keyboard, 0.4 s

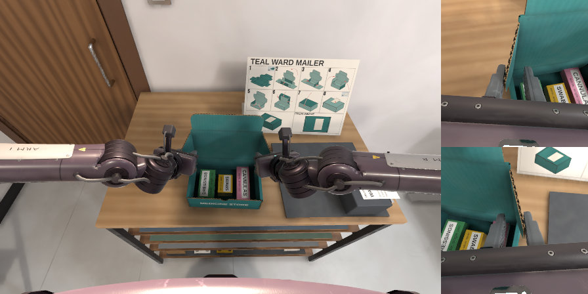R 133 524 365, -15 65 74, 98 -1 21, 26. L -100 525 375, 21 65 73, 96 1 -28, 26. Base. Head 0 53. Camera 687, 0 80 60, 100 0 0

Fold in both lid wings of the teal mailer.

R> d29 s3 q29 j1 x1 L> a29 r1 s1 e28 x1
